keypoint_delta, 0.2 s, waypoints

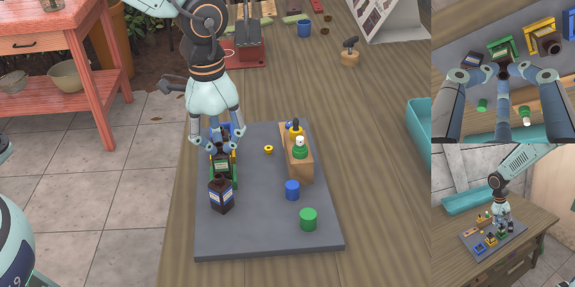R -54 488 639, 0 100 0, 79 -1 62, 13, tips 0 -14 147, 13 8 146, -13 8 147. Camera 1423, -7 60 79, 99 12 0

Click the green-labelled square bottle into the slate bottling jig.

R500511500510499509489499492t500510495i489492494m514492493
